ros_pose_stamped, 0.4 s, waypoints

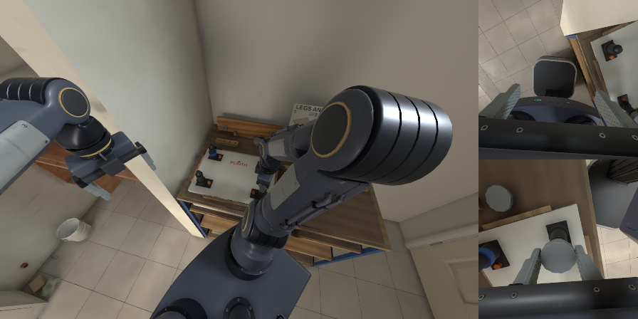R 171 -364 141, 0 0 -100, -32 95 0, 49. L 377 -15 366, 0 0 -100, 0 -100 0, 110. Base. Head -46 52. Camera 23 -55 726, 42 -45 -79, -73 -69 0
right_pose: {position: {x: 0.1711, y: -0.3642, z: 0.1406}, orientation: {x: 0.164, y: -0.986, z: 0.002, w: 0.001}}
right_gripper: {position: 0.0485}
left_pose: {position: {x: 0.3769, y: -0.0145, z: 0.3660}, orientation: {x: -1.000, y: 0.000, z: 0.001, w: 0.001}}
left_gripper: {position: 0.1100}
base: {forward: 0.0000, left: 0.0000, turn_left: 0.000}
head: {pan: -0.811, tilt: 0.909}

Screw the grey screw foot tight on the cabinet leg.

right_pose: {position: {x: 0.1714, y: -0.3641, z: 0.1398}, orientation: {x: -0.308, y: -0.951, z: 0.001, w: -0.002}}
right_gripper: {position: 0.0426}
left_pose: {position: {x: 0.3770, y: -0.0145, z: 0.3659}, orientation: {x: -1.000, y: 0.000, z: 0.000, w: 0.000}}
head: {pan: -0.810, tilt: 0.908}
